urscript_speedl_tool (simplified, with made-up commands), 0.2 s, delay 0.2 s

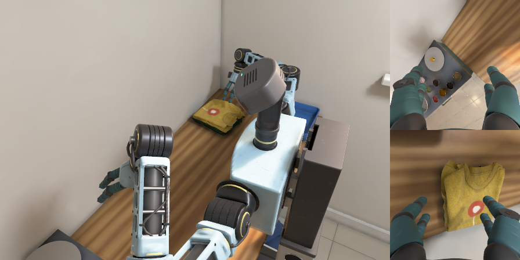R 161 871 1327, -23 94 -25, -55 -34 -77, 100, tips 18 -58 131, 19 58 131, -19 58 131, -19 -58 131. L -185 586 478, -39 91 16, 92 37 16, 112, tips 19 66 131, 19 -66 131, -19 -66 131, -19 67 131. Base. Camera 987, -3 63 77, 100 4 0

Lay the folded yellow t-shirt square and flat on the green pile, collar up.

right: speedl(in_tool([-0.006, -0.004, 0.009, -0.04, 0.02, 0.01]), a=5)
right: rq_move(113)
right: set_thumb([0.000, 0.047, 0.001])
right: set_index([0.000, -0.042, 0.001])
right: set_middle([0.000, -0.044, 0.001])
right: set_ring([0.000, 0.044, 0.001])
left: speedl(in_tool([0.000, 0.000, 0.000, 0.00, 0.00, 0.00]), a=5)
left: rq_move(0)
left: set_thumb([0.000, 0.000, 0.000])
left: set_index([0.000, 0.000, 0.000])
left: set_middle([0.000, 0.000, 0.000])
left: set_ring([0.000, 0.000, 0.000])
set_base([0.000, 0.000, 0.00])
